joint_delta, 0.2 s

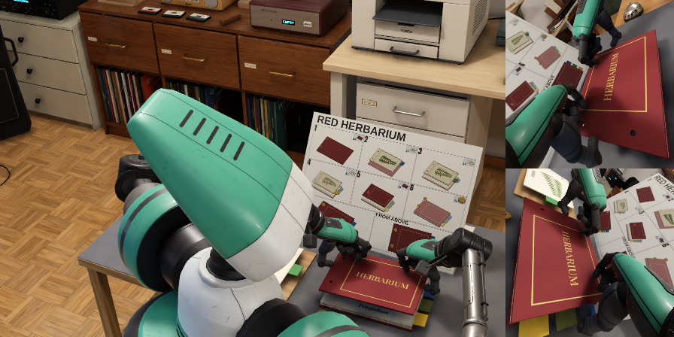R joints 64 12 -58 68 81 -65 -47, 547 76 44, 1 10 -100, 7 99 10, 32, tips 14 14 108, 16 78 107, 6 44 74, -10 40 66, -22 39 59. L joints 44 76 -57 125 47 -44 34, 462 216 43, 8 -4 -100, -91 41 -9, 32, tips 13 -14 108, 16 -78 107, 6 -43 74, -10 -40 66, -21 -39 59. Torso joints 237. Base. Camera -330 -687 1131, 44 70 -56, 82 -57 -7

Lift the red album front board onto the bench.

R498497496512496506517485t508505495i499500501m500500500r500500500l500500500 L504485502499493489509485t508495497i499500500m500500500r500500500l500500500 B500500500
